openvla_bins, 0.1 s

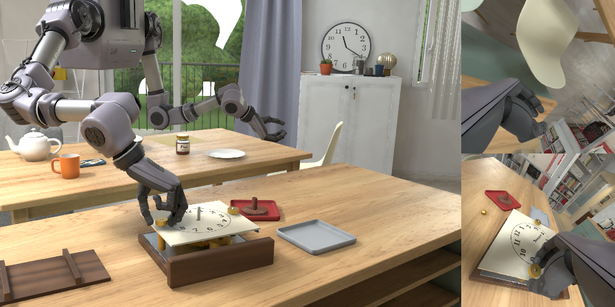R -145 135 955, -3 97 22, 98 -1 19, 28, tips 15 25 124, 22 68 125, 5 68 125, -11 40 65, -27 38 59. L 190 -97 1728, 96 -8 25, -1 -97 -24, 17, tips 15 -31 124, 22 -62 125, 5 -63 125, -12 -63 121, -32 -64 109. Base. Camera 1301, 2 -97 -23

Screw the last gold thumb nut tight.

128 128 128 129 98 120 73 128 128 128 128 128 128 128 128 128 128 128 128 128 128 128 128 128 128 128 128 128 44 128 128 128 128 128 128 128 128 128 128 128 128 128 128 128 128 128 128
